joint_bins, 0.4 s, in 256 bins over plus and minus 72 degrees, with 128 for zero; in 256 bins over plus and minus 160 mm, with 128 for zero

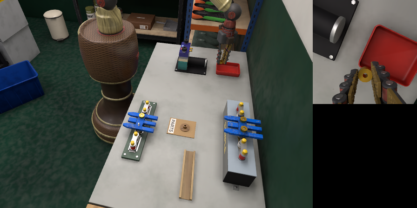R joints 12 40 23 62 0 54 54, 747 -155 904, 1 0 -100, 92 40 1, 23. Torso joints 222. Base. Camera 544 -1264 1623, -11 69 -72, 99 16 0

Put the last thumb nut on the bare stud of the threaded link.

141 119 132 138 128 123 95 3 128 128 128 128
